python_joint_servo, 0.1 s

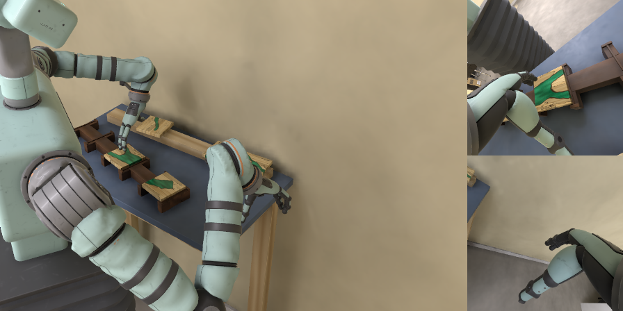R joints 31 35 -17 130 82 -140 96, 423 -197 254, 0 0 -100, 100 0 0, 81, tips 13 -10 103, 18 89 104, 3 90 105. L joints 17 69 -27 88 129 -114 -87, 328 443 84, 14 13 -98, 70 69 19, 81, tips 13 28 91, 18 -111 89, 3 -111 90. Torso joints 387. Base. Camera -72 -993 1081, 38 72 -59, 90 -44 4
right.servo_j([0.537, 0.609, -0.298, 2.264, 1.433, -2.435, 1.677])
right.gripper.move(0.081)
right.move_thumb(0.013, -0.010, 0.103)
right.move_index(0.018, 0.089, 0.104)
right.move_middle(0.003, 0.090, 0.105)
left.servo_j([0.290, 1.199, -0.471, 1.538, 2.258, -1.990, -1.520])
left.gripper.move(0.081)
left.move_thumb(0.013, 0.028, 0.091)
left.move_index(0.018, -0.111, 0.089)
left.move_middle(0.003, -0.111, 0.090)
torso.move(0.387)
base.move(0.000, 0.000, 0.000)

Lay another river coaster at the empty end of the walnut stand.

left.servo_j([0.310, 1.204, -0.449, 1.419, 2.280, -1.919, -1.434])
left.move_thumb(0.013, 0.030, 0.090)
